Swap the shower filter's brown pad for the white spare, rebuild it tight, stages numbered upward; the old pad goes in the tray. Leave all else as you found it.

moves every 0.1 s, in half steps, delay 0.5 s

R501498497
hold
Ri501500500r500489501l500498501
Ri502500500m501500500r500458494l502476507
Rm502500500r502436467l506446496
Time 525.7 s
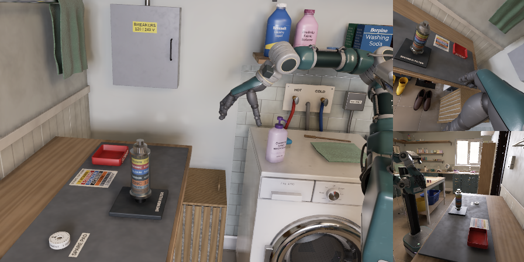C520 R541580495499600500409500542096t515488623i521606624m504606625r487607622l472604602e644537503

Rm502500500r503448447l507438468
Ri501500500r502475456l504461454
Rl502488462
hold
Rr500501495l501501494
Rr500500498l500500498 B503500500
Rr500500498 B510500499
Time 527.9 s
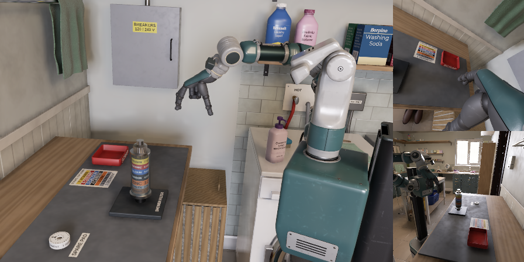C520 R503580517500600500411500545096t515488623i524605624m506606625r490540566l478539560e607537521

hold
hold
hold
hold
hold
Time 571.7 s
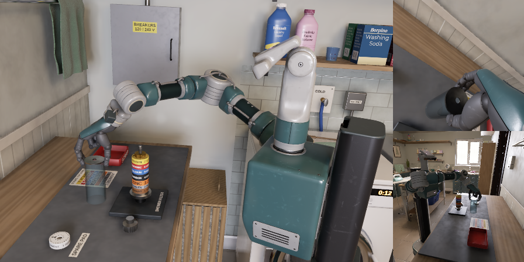C520 R434610471500600500401500512050t515513625i524578625m506578626r490543556l478542551e522564523

R501508497
R501508497
R501498497
hold
hold
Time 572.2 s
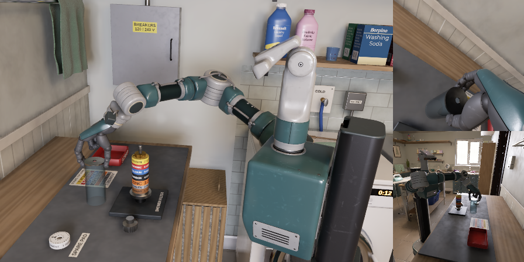C520 R434611471500600500401500512050t515513625i524578625m506577626r490543556l478542551e522564523

hold
hold
hold
Rt501519497i499490499m500490498
Rt499500500i500499500m500499500
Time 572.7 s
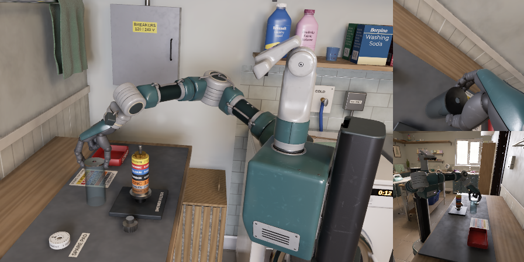C520 R434611471500600500401500512050t516513625i524578625m506577626r490543556l478542551e522564523

Rt500499500i500501500m500501500
Rt500499500i500502500m500502500
Rt501500500i500503500m500502500
Rt500499500i500503500m500503500
Rt500493500i500508500m500508500r500500503l501498502
Rt500492500i499510500m500510500r500499504l500499503
Rt500494500i499506500r500498507l501498506
Rt500498500l500500504
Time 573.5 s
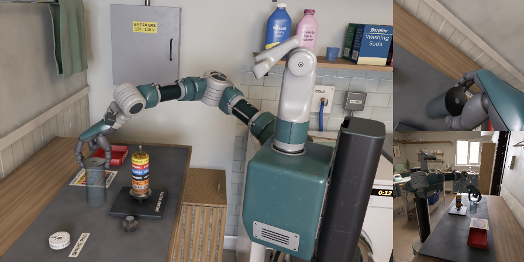C520 R434611471500600500401500512055t515510625i524580625m506580626r490543556l478542551e522564523

R501492497r500500504l500500502
R501480497t500501500r500500502l500500502
R506464498500504500500r500500502
R514448496500512500500
R526444496500522500500r500500502l500500501
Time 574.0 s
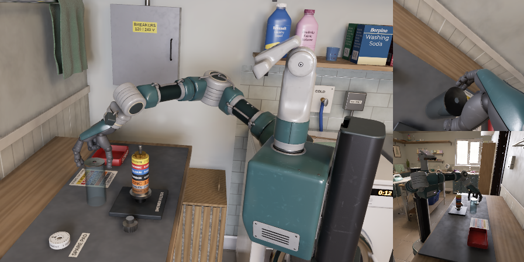C520 R434611471500600500401500512072t516503625i524590626m506590626r490541561l478540556e522564523

R537456495500530500500r500499501
R542468496500534500500e515462489
R543476495500536500500
R543480495501536497500l501499501
R542484496501536497500
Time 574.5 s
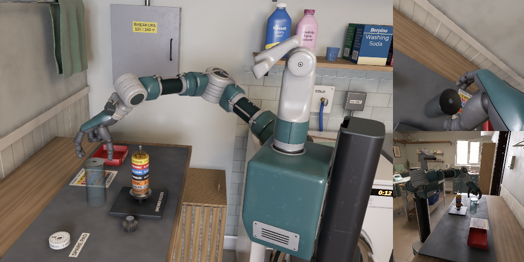C520 R437602471500600500402500520072t515503625i523590626m506590626r490541565l478540558e524559522

R539484495502534499500
R541486494500534500500
R543486495499536498500
R546486496501536497500e510472483
R550486494502534499500
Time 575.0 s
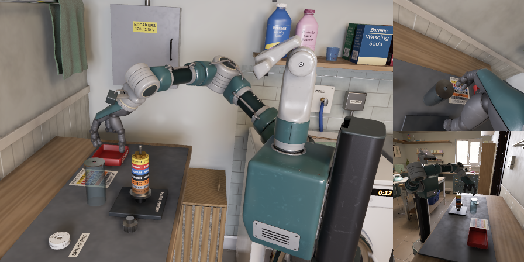C520 R447596470500600500412500547072t515503625i523590626m506590626r490540566l478539559e527552520

R553486493502534499500
R550488494499530498500
R542492496499522498500e513478490
R529494497500514500500e516478491
hold
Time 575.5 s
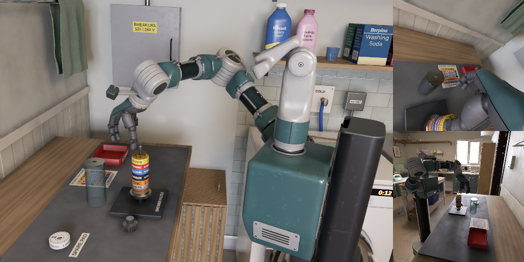C520 R459592470499600500433500574072t515503625i523590626m506590626r490540566l479539560e530544515

hold
hold
hold
R500508496t500505500i500495500m500495500
R502518495t500510500i500490500m500489500
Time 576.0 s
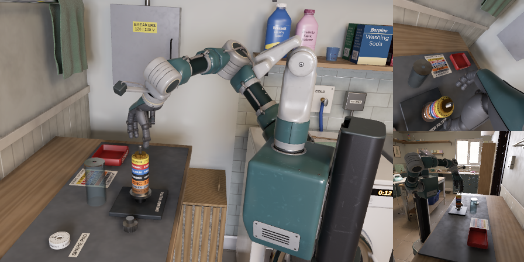C520 R468590469499600500447500585072t515503625i523590626m506590626r490540566l479539560e533539514

R501532497t500511500i500489500m500488500
R501540497t499500500i501500500m500499500
R501536497499500498500t500509499i500496499m500496498r500501499l500500499
R502524495t499500500i500497500m500497500r500501500l500501500
R501512497t500504500m500496500l500501500
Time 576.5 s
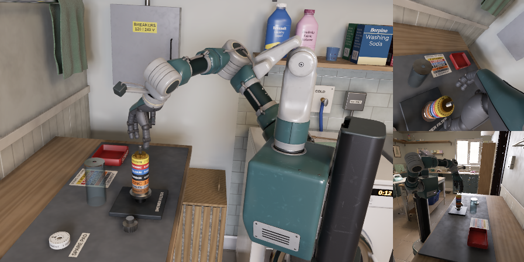C520 R468591469499600500447500585067t516506625i523587626m506588626r490540566l479539560e533539513

R501504497t500507499i500496500m500497500
Rt501521496i499490498m500491497r500500498l500500498
Rt500502500i500498500m500498500r500499500l500499500
Rt500498501i500499501m500499501
R499498498t500494501i501498501m500498501
